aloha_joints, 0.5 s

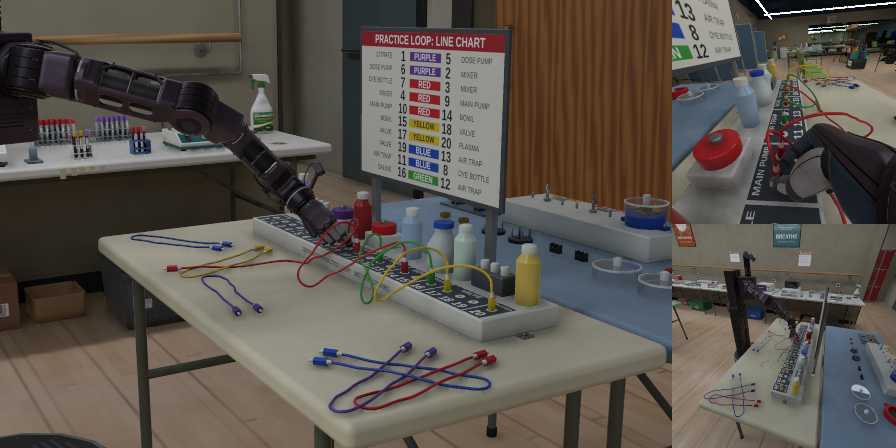R joints 76 43 -125 51 -131 59 -1, 574 -509 58, 61 -30 -74, -49 -87 -6, 1, tips 12 29 105, 14 47 105, 5 38 52, -9 36 47, -18 35 43. Torso joints 649. Base. Camera -748 -1842 526, 68 70 -22, 72 -70 0
[1.318, 0.742, -2.175, 0.893, -2.291, 1.036, -0.015, 0.01, 0.012, 0.029, 0.105, 0.014, 0.047, 0.105, 0.005, 0.038, 0.052, -0.009, 0.036, 0.047, -0.018, 0.035, 0.043, 0.649, 0.000, 0.000, 0.000]

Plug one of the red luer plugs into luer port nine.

[1.289, 0.718, -2.170, 0.843, -2.275, 1.015, -0.030, 0.00, 0.017, 0.060, 0.091, 0.019, 0.020, 0.090, 0.005, 0.038, 0.052, -0.009, 0.036, 0.047, -0.018, 0.035, 0.043, 0.648, 0.000, 0.000, 0.000]
